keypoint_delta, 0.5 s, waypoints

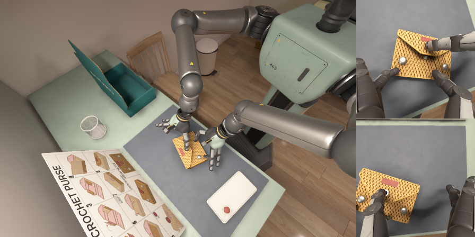R -59 713 317, -30 94 -19, -72 -9 69, 126, tips 0 -76 145, 23 102 130, 0 74 147, -23 102 130. L 63 733 271, -50 86 -9, -47 -18 87, 69, tips 0 44 144, 23 -102 130, 0 -43 145, -23 -102 130. Base. Camera 801, -5 86 51, 100 6 0

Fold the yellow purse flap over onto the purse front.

R459517482501500500501500500t500499500i500501499m500500500r500501499 L500507497496497512503503499t500500500i500500500m500492501r500500500 B500500500
